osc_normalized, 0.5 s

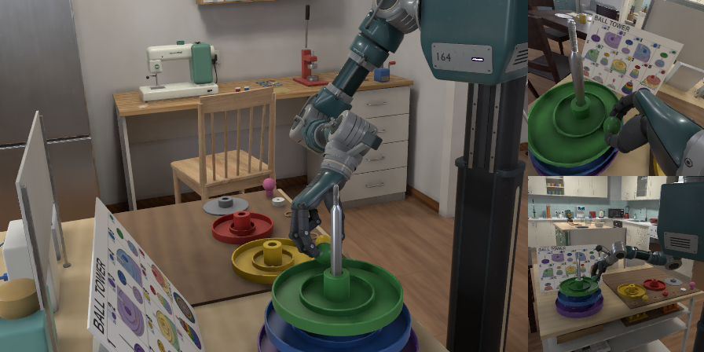R 516 8 161, 15 36 -92, 93 -38 1, 30, tips 15 22 125, 24 67 125, 6 68 125, -10 43 56, -22 42 51. Base. Camera 1191 636 616, -62 -71 -33, -74 67 -5

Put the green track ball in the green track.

[-0.001, 0.000, -0.109, 0.000, 0.000, 0.000, 0.69, 0.000, 0.000, 0.000, 0.000, 0.000, 0.000, 0.000, 0.000, 0.000, 0.000, 0.000, 0.000, 0.000, 0.000, 0.000, 0.000, 0.000, 0.000]
